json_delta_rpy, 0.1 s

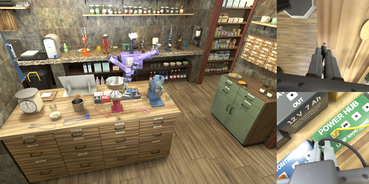R 651 -179 99, 47 -27 -84, -50 -87 0, 10. L 358 -41 157, -4 -26 -97, 99 -16 0, 11. Base. Camera 2397 -405 1128, -83 19 -53, 21 98 1

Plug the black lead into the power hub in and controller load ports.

{"right": {"position": {"x": 0.1, "y": -1.2, "z": -1.0}, "grip": 0.00}, "left": {"grip": 0.00}}
